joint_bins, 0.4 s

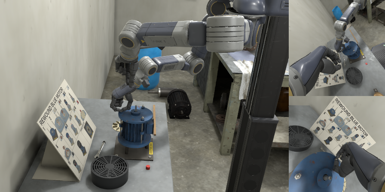R joints 15 20 -56 84 -2 -63 32, 493 -6 193, 0 0 -100, 97 22 0, 0, tips 17 35 106, 19 56 108, 6 44 74, -10 41 66, -21 39 59. L joints 62 100 -101 95 131 -57 -62, 447 195 422, 0 0 -100, -16 99 0, 3, tips 15 -38 125, 23 -55 125, 6 -56 125, -10 -40 66, -21 -39 59. Torso joints 819. Base. Camera 406 1308 898, -1 -90 -43, -100 -2 5

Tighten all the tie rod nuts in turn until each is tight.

128 128 128 128 128 128 128 0 129 130 126 128 125 126 128 128 126 128 128 126 128 128 126 128 128 128 128 128 128 128 8 128 128 128 128 128 128 128 128 128 128 128 128 128 128 128 128 128 128 128
